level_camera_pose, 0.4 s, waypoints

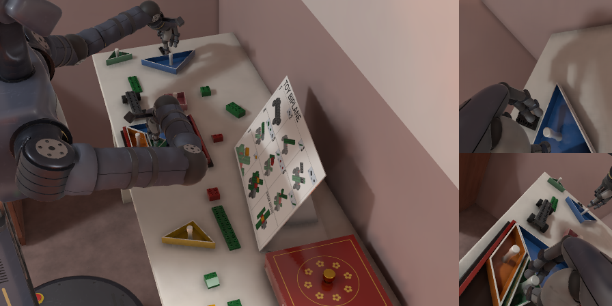R -214 1241 1456, -4 100 3, -32 -4 95, 6, tips 15 35 124, 24 56 125, 5 57 124, -10 43 56, -22 42 51. L -201 1227 1940, 0 100 0, -35 0 -94, 35, tips 15 -22 124, 24 -72 125, 6 -72 125, -10 -40 66, -21 -39 60. Camera 1304, 1 67 75, 100 -1 0
R446810614496600503468496595006t500500500i500500500m500500500r500500500l500500500 L450807735500600500465500406035t500500500i500500500m500500500r500500500l500500500

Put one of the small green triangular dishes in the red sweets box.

R445812615496600503468496595000t502512496i498493498m500494497r500499500 Lr500500499l501500499
